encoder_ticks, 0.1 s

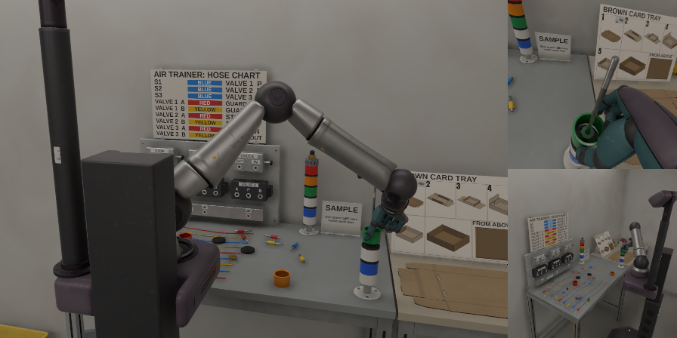R joints 55 49 -28 79 74 68 -76, 373 -476 188, 19 38 -90, 89 -45 0, 31, tips 15 14 124, 15 75 125, 6 44 69, -10 41 61, -21 40 56. Torso joints 761. Base. Camera -801 -381 641, 95 20 -24, 21 -98 1
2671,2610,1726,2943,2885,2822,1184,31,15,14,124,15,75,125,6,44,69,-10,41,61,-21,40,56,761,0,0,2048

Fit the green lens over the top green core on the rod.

2668,2612,1724,2939,2879,2823,1192,16,15,17,124,15,71,125,6,44,68,-10,41,61,-21,39,56,761,0,0,2048
